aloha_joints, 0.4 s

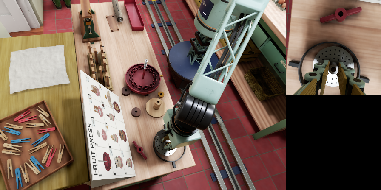R joints -52 69 63 0 49 52, 650 788 33, 0 -1 -100, 0 -100 1, 21. Torso joints 143. Camera 889 944 816, -21 -45 -87, -96 25 11
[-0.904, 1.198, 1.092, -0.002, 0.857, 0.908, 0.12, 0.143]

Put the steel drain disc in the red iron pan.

[-0.904, 1.175, 1.116, -0.006, 0.847, 0.884, 0.07, 0.143]
